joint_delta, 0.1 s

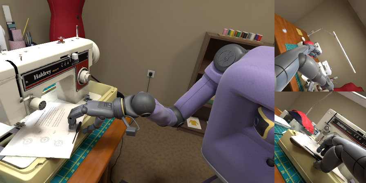R joints 28 17 -9 118 -21 -70 36, 616 -325 103, 52 -24 -82, 75 -33 57, 26, tips 16 19 105, 26 61 106, 7 61 106. L joints 75 29 -19 124 63 -65 124, 514 90 487, 5 -98 17, -98 -1 22, 83, tips 17 11 104, 26 -92 107, 7 -92 107. Torso joints 217. Camera 683 62 447, -47 -74 -47, -87 47 14

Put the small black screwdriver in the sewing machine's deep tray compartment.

R500500501501500499500494t500505500i500496500m500496500
